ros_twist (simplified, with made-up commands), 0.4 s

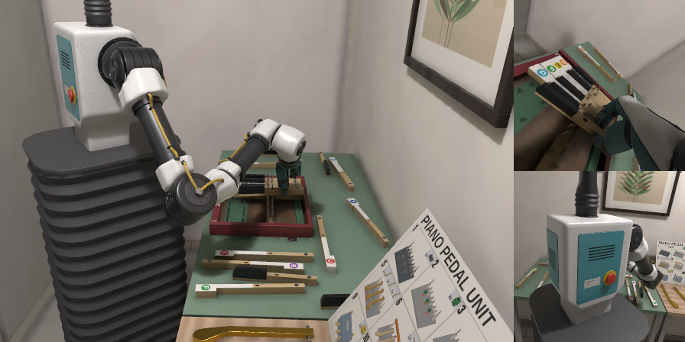R 401 -281 67, 10 -2 -100, 56 83 4, 7, tips 15 35 124, 23 57 125, 6 57 125, -10 43 56, -22 42 51. Base. Camera -349 -1190 665, 53 74 -42, 82 -57 2

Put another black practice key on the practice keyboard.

twist: {linear: {x: -0.001, y: 0.000, z: -0.017}, angular: {x: -0.08, y: -0.09, z: 0.00}}
gripper: {position: 0.000}
thumb: {thumb_x: 0.000, thumb_y: 0.000, thumb_z: 0.000}
index: {index_x: 0.000, index_y: 0.000, index_z: 0.000}
middle: {middle_x: 0.000, middle_y: 0.000, middle_z: 0.000}
ring: {ring_x: 0.000, ring_y: 0.000, ring_z: 0.000}
little: {little_x: 0.000, little_y: 0.000, little_z: 0.000}
cmd_vel: {linear: {x: 0.000, y: 0.000}, angular: {z: 0.000}}
